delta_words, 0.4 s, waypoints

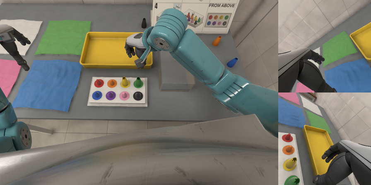R -10 415 325, 0 100 0, -61 0 79, 51, tips 15 14 125, 22 80 125, 4 80 125. L -389 364 309, 0 100 0, 33 0 -94, 96, tips 15 12 123, 21 -106 124, 4 -106 125. Base. Head -9 66. Camera 547, 0 91 41, 100 0 0

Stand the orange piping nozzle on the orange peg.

R right 129 up 11 away 73 cw 13 open 1t500500500i500500500m500500500 L right 0 E500500
